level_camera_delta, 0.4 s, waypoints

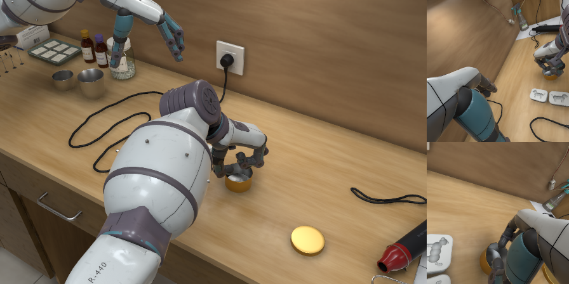R 56 653 661, -1 100 0, 93 0 38, 12, tips 24 35 133, 26 80 136, 9 54 87. L -153 468 843, 0 100 0, -97 0 -24, 119, tips 22 14 152, 30 -130 154, 6 -130 154. Camera 691, 0 65 76, 100 0 0

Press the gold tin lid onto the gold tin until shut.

R500487500500500500499t500501500i500501499m500500506 L500500500
